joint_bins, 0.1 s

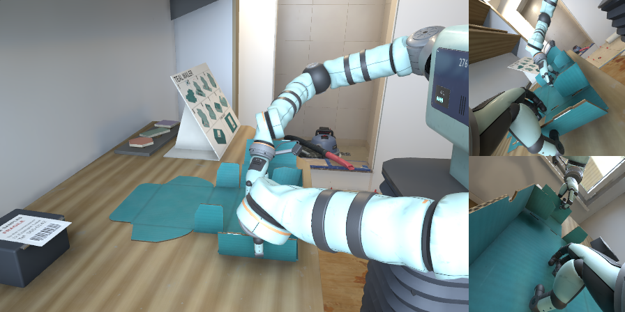R joints 70 39 -80 91 85 -43 9, 479 -10 1, 0 1 -100, 37 93 1, 25, tips 14 13 90, 13 65 91, 5 36 62. L joints 43 67 -52 96 134 -48 -53, 473 208 47, 8 -28 -96, -27 92 -29, 24, tips 13 -12 91, 14 -61 92, 5 -36 62. Torso joints 275. Base. Camera 446 764 416, 11 -93 -35, -99 -12 0

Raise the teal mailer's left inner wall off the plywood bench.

128 128 128 128 128 128 128 103 128 128 128 128 128 128 128 128 128 130 128 127 127 129 124 128 70 128 128 128 129 129 128 128 128 128 128 128 128 128
